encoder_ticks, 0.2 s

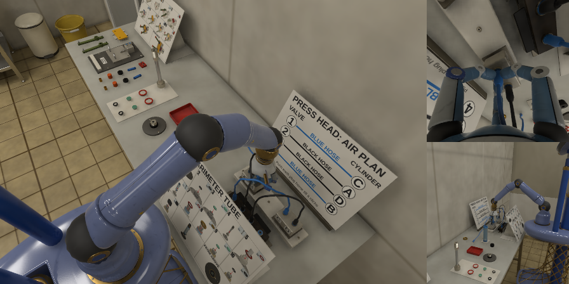R joints 9 49 8 88 -8 43 -115, 584 -31 86, 1 1 -100, -45 89 0, 10, tips 0 -12 131, 13 6 131, -10 7 131. Torso joints 595. Base. Camera 160 -317 982, 35 47 -81, 80 -60 0
2150,2608,2138,3052,1956,2535,740,10,0,-12,131,13,6,131,-10,7,131,595,0,0,2048

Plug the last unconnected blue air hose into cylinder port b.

2150,2618,2136,3053,1954,2530,740,0,0,2,121,-9,-4,114,10,-5,114,594,0,0,2048
